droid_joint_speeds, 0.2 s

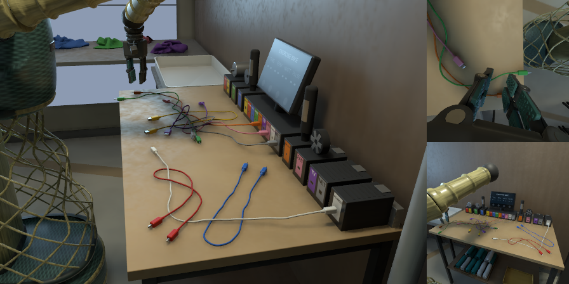R joints 108 16 70 126 -84 -68 -147, 475 109 94, 0 0 -100, -95 30 0, 30. Torso joints 660. Base. Camera 564 -1401 523, 13 89 -43, 99 -13 2

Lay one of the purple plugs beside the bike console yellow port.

[0.08, 0.15, -0.08, -0.18, 0.13, 0.03, 1.16, 0.70, 0.001, 0.000, 0.000, 0.00]
